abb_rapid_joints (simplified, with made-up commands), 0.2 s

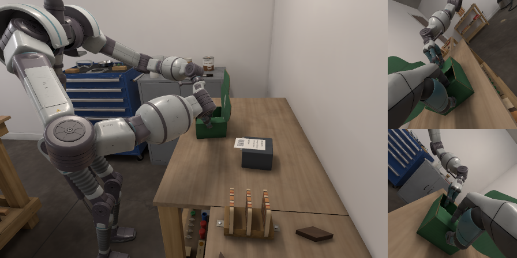R joints 55 49 -57 100 107 -44 -70, 650 -97 85, 26 36 -90, 1 93 38, 15, tips 22 34 151, 23 84 153, 9 54 87. L joints 52 47 -56 102 88 -48 -59, 640 92 48, 28 -19 -94, -1 98 -20, 0, tips 19 -51 151, 25 -74 154, 9 -56 77. Torso joints 553. Base. Camera 584 -1106 559, -1 89 -45, 100 -2 -6
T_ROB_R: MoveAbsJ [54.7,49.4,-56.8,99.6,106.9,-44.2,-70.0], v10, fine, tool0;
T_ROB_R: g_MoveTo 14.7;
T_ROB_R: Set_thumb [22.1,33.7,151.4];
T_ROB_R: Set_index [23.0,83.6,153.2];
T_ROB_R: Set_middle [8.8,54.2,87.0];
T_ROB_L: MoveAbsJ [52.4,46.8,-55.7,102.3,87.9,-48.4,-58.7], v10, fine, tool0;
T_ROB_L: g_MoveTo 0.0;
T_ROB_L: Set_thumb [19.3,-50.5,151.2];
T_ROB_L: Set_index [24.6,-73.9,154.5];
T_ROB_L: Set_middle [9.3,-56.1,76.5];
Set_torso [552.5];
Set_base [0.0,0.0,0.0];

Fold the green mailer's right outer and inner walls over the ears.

T_ROB_R: MoveAbsJ [59.3,49.1,-61.3,101.2,97.3,-45.7,-61.7], v100, fine, tool0;
T_ROB_R: g_MoveTo 0.0;
T_ROB_R: Set_thumb [23.0,43.1,150.0];
T_ROB_R: Set_index [24.5,73.1,151.3];
T_ROB_R: Set_middle [8.8,54.2,83.0];
T_ROB_L: MoveAbsJ [52.3,46.1,-56.3,100.9,87.6,-48.7,-59.4], v80, fine, tool0;
T_ROB_L: Set_thumb [23.8,-62.7,147.0];
T_ROB_L: Set_index [27.5,-56.1,148.1];
T_ROB_L: Set_middle [9.1,-55.7,78.2];
Set_torso [550.8];
Set_base [0.0,-0.1,0.0];
